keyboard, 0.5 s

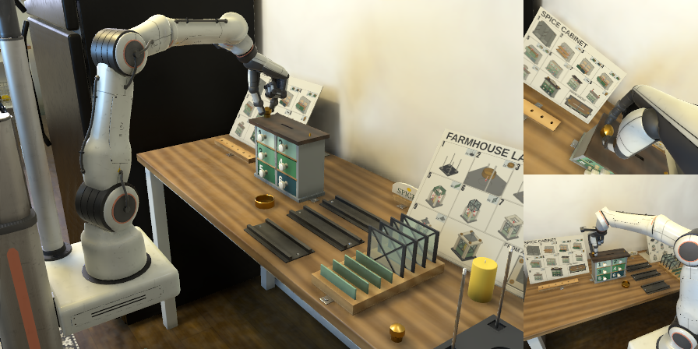R 7 461 1640, 0 100 1, 84 0 54, 9, tips 16 45 177, 27 88 178, 9 63 99, -14 58 88, -31 57 79. Base. Camera 694, -1 39 92, 100 2 0

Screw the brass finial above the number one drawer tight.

> z7 thumb -4 -19 3 index -2 20 4
